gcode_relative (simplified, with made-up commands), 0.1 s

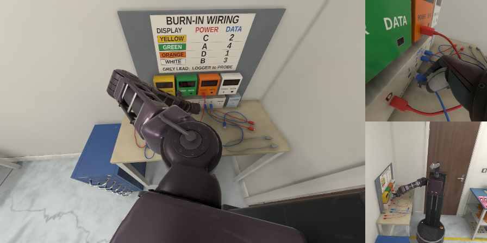R 110 -616 45, 13 -50 -86, -96 -27 1, 5, tips 16 27 104, 13 51 106, 6 38 52, -9 36 47, -18 35 43. Base. Head -78 52. Camera 66 -77 608, 13 -60 -79, -98 -21 0

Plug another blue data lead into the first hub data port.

G91 G1 X0.1 Y0.9 Z0.1 A0.1 B0.0 C2.5 S0.0
